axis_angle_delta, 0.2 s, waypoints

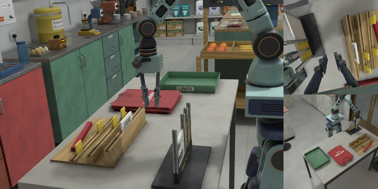R 443 137 1034, -1 1 -100, 100 -1 -1, 28. Base. Camera 90 1330 1498, 29 -90 -33, -96 -29 -7

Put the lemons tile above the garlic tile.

position: 4.5 -1.8 -1.3; rotation: 0.43 -0.90 -0.03 0.5
base: 0.0 0.0 0.0
